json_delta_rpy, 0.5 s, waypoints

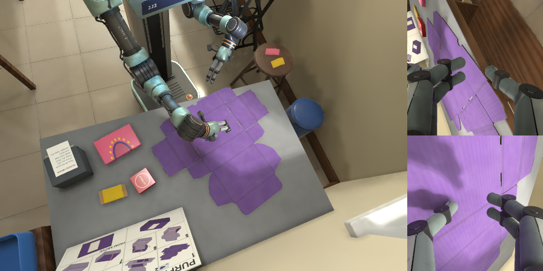R 612 -41 42, 11 63 -77, 10 76 64, 41, tips 0 -34 149, 12 24 146, -12 24 146. L 379 65 50, 37 -69 -62, -29 54 -78, 27, tips 0 23 146, 12 -21 147, -12 -21 147. Base. Camera 789 -352 895, -22 26 -94, 54 84 11

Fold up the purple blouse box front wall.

{"right": {"position": {"x": 3.0, "y": -9.7, "z": -25.6}, "rotation": {"roll": 0.2, "pitch": 0.0, "yaw": -0.1}, "grip": 0.36, "thumb": {"thumb_x": 0.0, "thumb_y": -3.7, "thumb_z": -0.7}, "index": {"index_x": 0.0, "index_y": 0.3, "index_z": 0.1}, "middle": {"middle_x": 0.0, "middle_y": 0.3, "middle_z": 0.1}}, "left": {"position": {"x": -0.7, "y": -2.2, "z": -0.3}, "rotation": {"roll": 0.1, "pitch": -0.1, "yaw": 0.0}, "thumb": {"thumb_x": 0.0, "thumb_y": -0.8, "thumb_z": 0.4}, "index": {"index_x": 0.0, "index_y": 0.0, "index_z": 0.1}, "middle": {"middle_x": 0.0, "middle_y": 0.0, "middle_z": 0.1}}, "base": {"forward": -0.1, "left": -0.3, "turn_left": -0.1}}
